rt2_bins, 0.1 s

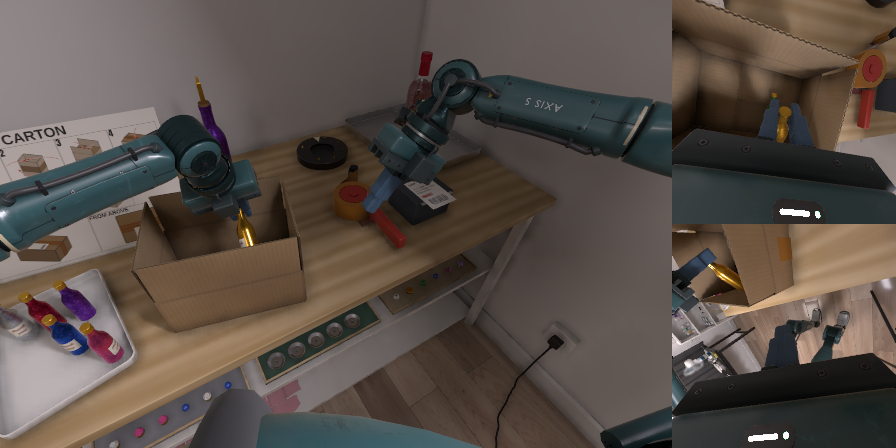R 492 -184 986, -6 56 -82, 8 -82 -57, 0. L 596 33 929, 40 -15 -91, 1 -99 16, 15. Base. Head -15 44. Camera 109 -21 1337, 70 -19 -69, -26 -97 0

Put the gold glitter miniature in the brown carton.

0 128 128 128 128 128 128 255 129 128 112 129 137 126 255 128 128 128 128 128
